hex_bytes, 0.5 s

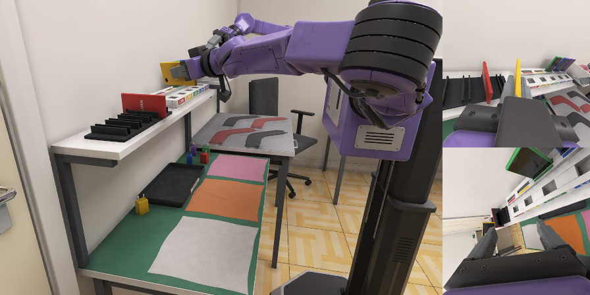R -39 46 1069, -62 59 -52, 20 75 62, 83. L -118 71 773, -72 22 65, 63 -17 76, 13. Base. Camera 1254, 1 35 94, 100 -2 0

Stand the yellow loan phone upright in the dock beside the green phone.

7197E57B6A56646A6D1DF7A7C6D94F4FC783783FFB800800800
